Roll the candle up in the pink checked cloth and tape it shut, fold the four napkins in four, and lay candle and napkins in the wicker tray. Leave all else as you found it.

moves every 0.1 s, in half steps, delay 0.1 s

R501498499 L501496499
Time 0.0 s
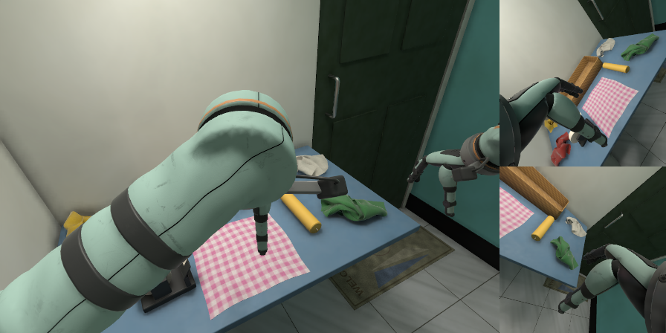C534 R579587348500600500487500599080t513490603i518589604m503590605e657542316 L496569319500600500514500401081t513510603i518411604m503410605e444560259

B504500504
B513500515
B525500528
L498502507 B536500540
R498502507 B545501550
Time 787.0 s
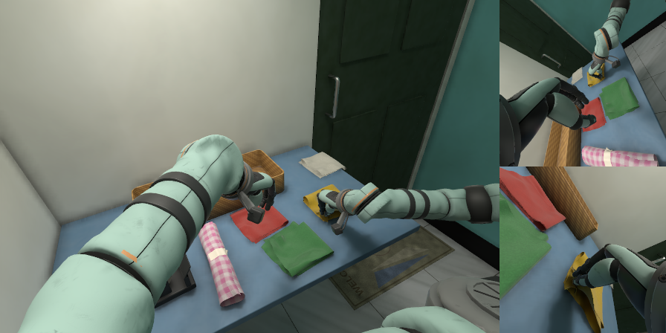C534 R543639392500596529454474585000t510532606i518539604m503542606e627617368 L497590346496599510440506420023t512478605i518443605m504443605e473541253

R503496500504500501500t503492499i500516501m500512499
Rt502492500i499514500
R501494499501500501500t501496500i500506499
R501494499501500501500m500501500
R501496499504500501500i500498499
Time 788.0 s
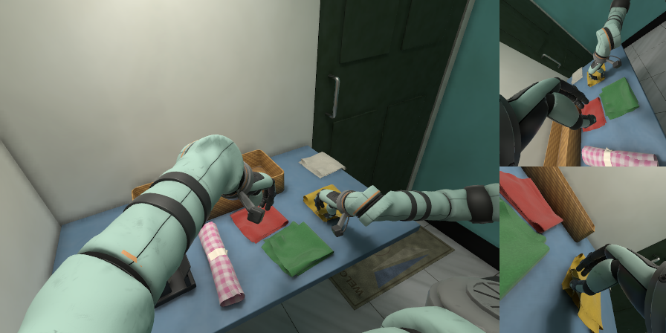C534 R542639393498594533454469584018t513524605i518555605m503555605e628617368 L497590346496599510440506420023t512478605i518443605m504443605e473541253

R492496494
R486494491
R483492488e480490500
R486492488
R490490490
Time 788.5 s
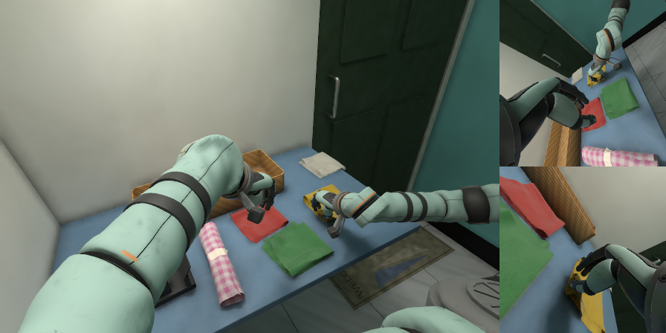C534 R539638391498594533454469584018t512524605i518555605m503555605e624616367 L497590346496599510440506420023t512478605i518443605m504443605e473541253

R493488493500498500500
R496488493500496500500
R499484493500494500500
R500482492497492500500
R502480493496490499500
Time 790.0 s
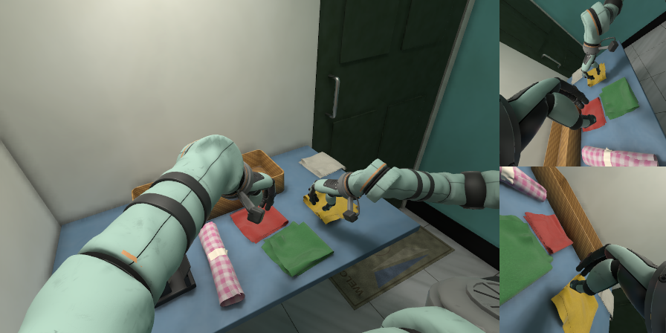C534 R537625385495597525431479569018t512524605i518555605m503555605e625610374 L497590346496599510440506420023t512478605i518443605m504443605e473541253

R503498500
B501500500
B509499500
B523498500
L500500508497500500500 B536497500
B544496500
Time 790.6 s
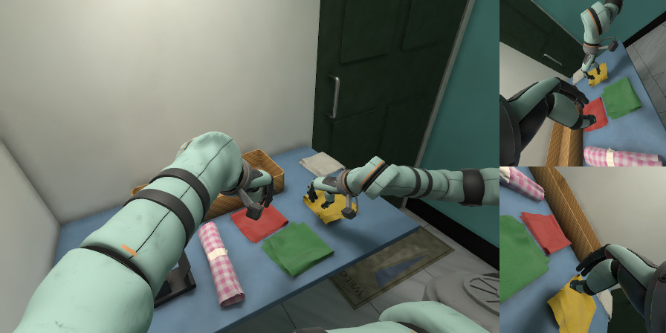C534 R536624388495597525431478569018t512524605i518555605m503555605e624610378 L496590349496599511440506420023t512478605i518443605m504443605e471541258

B545496500
B540497500
B528498500
B513499500
hold
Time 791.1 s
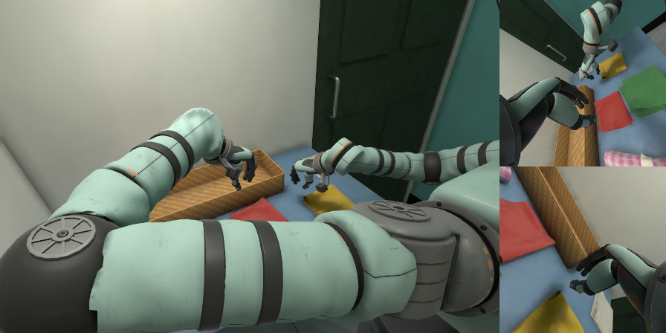C534 R528626411495597524431480570018t512524605i518555605m503555605e616610398 L488591373497600508440505420023t512478605i518443605m504443605e464541278

hold
L503498500
hold
hold
hold
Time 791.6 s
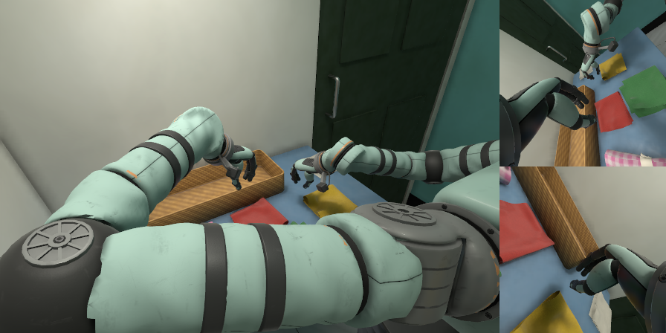C534 R528625410495597525431479569018t512524605i518555605m503555605e616610399 L488590371496600509440505420023t512478605i518443605m504443605e463541279

hold
hold
hold
R507494507500496500500t500498500i500502500m500502500 L497502497499504501500t500503500i500497500m500497500
R515490516501492501500t500492500i500508500m500508500 L492506494497506500500t500508500i500492500m500492500
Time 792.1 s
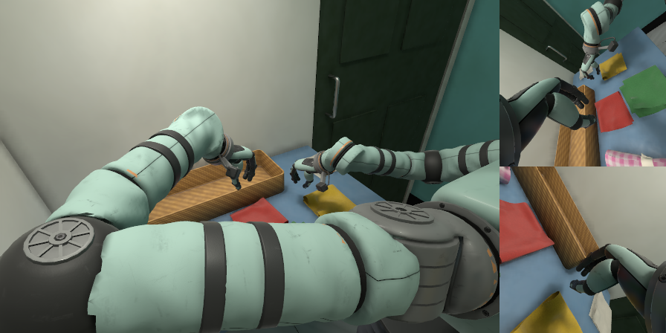C534 R528625410495597525431479569018t512524605i518555605m503555605e616610399 L488590371496600509440505420023t512478605i518443605m504443605e463541279

R522488523503486500500t500489500i500511500m500510500 L489510489497510500500t500513500i500487500m500487500
R525486529503482500500 L486512486496512501500t500517500i500483500m500483500
R528486532503480500500 L482514484496514501500t500518500i500482500m500482500
R531486534503480500500m500502500 L482518484496514501500
R532488536503478500500 L483518486494514503500
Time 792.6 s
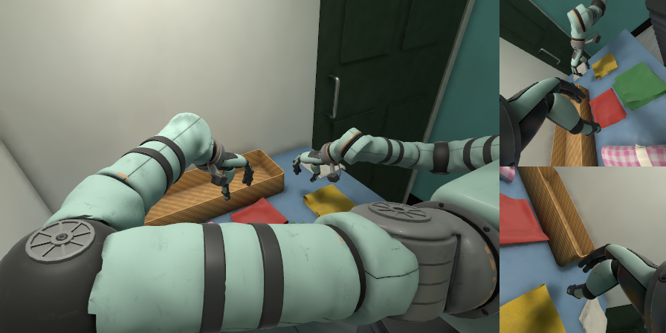C534 R533622417492596526422477558039t512514605i518565605m503565605e626606405 L484594368497600506432502427058t512495605i518425605m504425605e463541278

R531492534504478501500 L483518486494514503500
R531492534503480503500 L483518486494512503500
R531492534503480503500 L485516487497512503500
R532494533504478501500 L486518488497512503500
R531496534504480501500 L486518488494512503500
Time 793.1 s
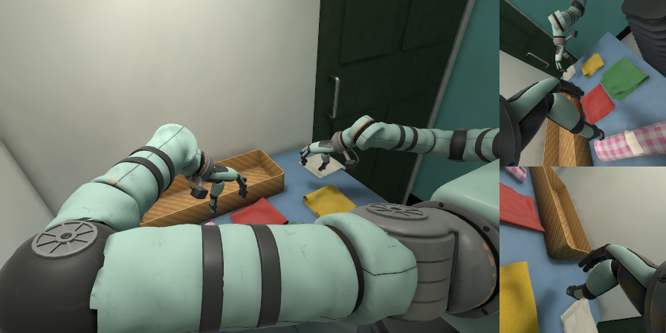C534 R541621427485595527412475541040t512513605i518566605m503566605e640601411 L478600365495600503423498436072t512503605i518418605m504418605e463543279

R531496534503480503500 L489518489494510503500
R531496534503478503500 L490518490497510503500
R532498533503480503500e539470509 L492518491497510503500
R532500533503480503500 L492520491497510503500
R531502534504478504500 L492520491497508503500
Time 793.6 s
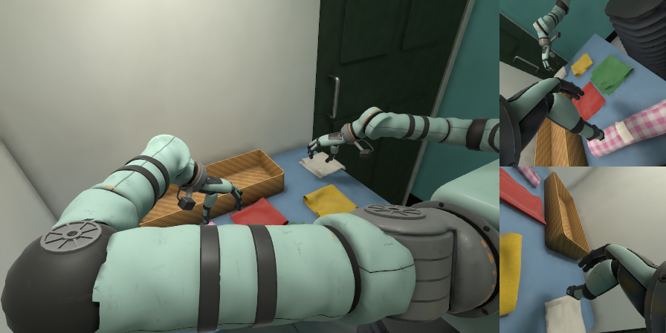C534 R549620437478594527406472521040t512513605i518566605m503566605e653594413 L474606362494600499417494445072t512503605i518418605m504418605e462545281

R529504533504480504500 L492518491497508503500
R531506532504480504500 L492520491497508503500
R532506533504480504500 L492520491497508503500
R531508534503480503500 L494520491497508503500
R531510534504480504500 L494520491497508503500
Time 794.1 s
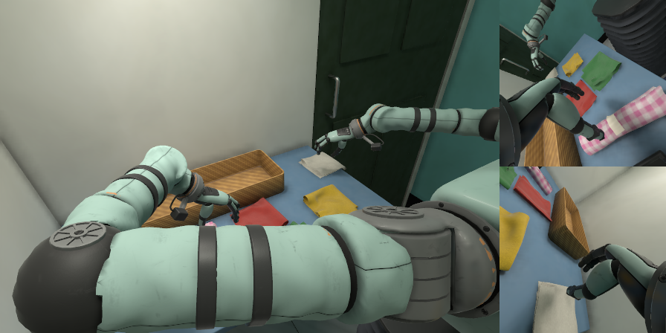C534 R556622447469592525405468501040t512513605i518566605m503566605e661588414 L471613360491600497413491452072t512503605i518418605m504418605e461547283

R529512533503480506500 L493520493497508503500
R529514533503480506500 L494520494497508503500
R529516533503478506500 L496520496497506503500
R529518530503478506500 L497520494500506503500
R528518529503480506500 L497520494500506503500
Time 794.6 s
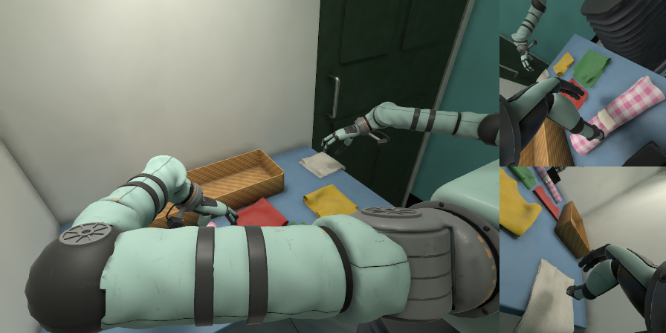C534 R564627457460590520409464482040t512513605i518566605m503566605e661592412 L469620358489599495410488458072t512503605i518418605m504418605e460550285

R526516527503484506500 L499520496499506501500
R522514523503488506500 L499516496499504501500
R515510516501490504500 L500508497
R507502507 L501502499
R503498500
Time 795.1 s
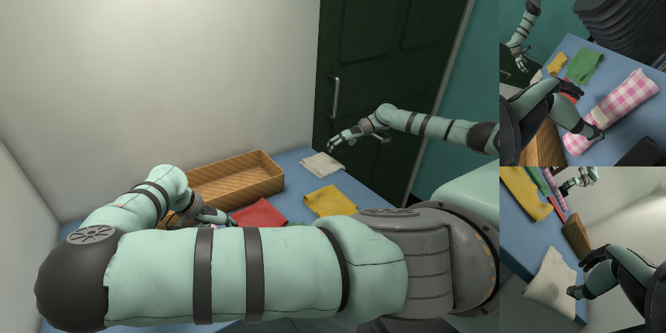C534 R570631464453587515415459468040t512513605i518566605m503566605e656597411 L468625358487599495408486462072t512503605i518418605m504418605e459552286

hold
hold
hold
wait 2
L500496500
hold
